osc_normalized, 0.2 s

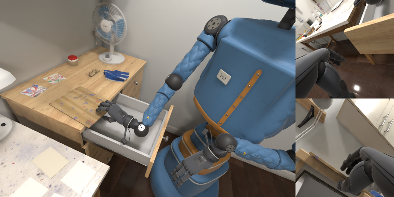R 619 -246 806, 55 -67 -51, 32 -40 86, 26, tips 17 26 123, 25 68 125, 6 68 124, -15 69 121. L 337 133 739, 0 0 -100, -100 0 0, 96, tips 17 13 122, 29 -106 123, 6 -107 125, -18 -107 121. Camera 702 289 1366, -41 -66 -63, -90 41 16

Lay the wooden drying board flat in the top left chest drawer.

[0.019, -0.025, -0.003, -0.006, -0.003, 0.000, 0.43, 0.000, 0.000, 0.000, 0.000, 0.000, 0.000, 0.000, 0.000, 0.000, 0.000, 0.000, 0.000, 0.000, 0.000, 0.000, 0.000, 0.000, 0.000, -1.00, 0.000, 0.000, 0.000, 0.000, 0.000, 0.000, 0.000, 0.000, 0.000, 0.000, 0.000, 0.000]
